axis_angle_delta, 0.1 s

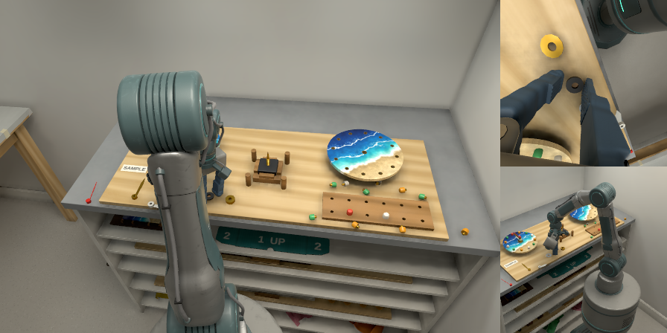R 393 131 29, -13 10 -99, -76 63 16, 34. Base. Camera -201 -171 789, 68 19 -71, 21 -98 -5

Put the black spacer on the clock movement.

position: 0.0 -0.1 0.0; rotation: -0.78 -0.63 0.07 0.5; gripper: 2.2
